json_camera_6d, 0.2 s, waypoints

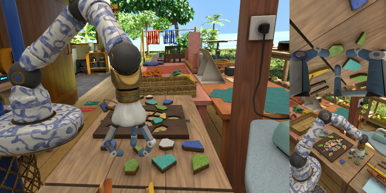R -35 151 546, 4 96 28, 90 -16 40, 46, tips 0 -31 133, 27 16 133, -27 15 133. Base. Camera 348, -4 -96 -28
{"arm": {"position": [-0.035, 0.151, 0.546], "rotation": [-0.425, -0.236, 0.874, 0.904, -0.156, 0.397], "gripper": 0.046, "thumb": [0.000, -0.031, 0.133], "index": [0.027, 0.016, 0.133], "middle": [-0.027, 0.015, 0.133]}, "base": [0.000, 0.000, 0.000]}

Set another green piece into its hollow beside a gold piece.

{"arm": {"position": [-0.035, 0.159, 0.547], "rotation": [-0.425, -0.236, 0.874, 0.904, -0.156, 0.397], "gripper": 0.046, "thumb": [0.000, -0.032, 0.133], "index": [0.026, 0.016, 0.133], "middle": [-0.027, 0.015, 0.133]}, "base": [0.000, 0.000, 0.000]}
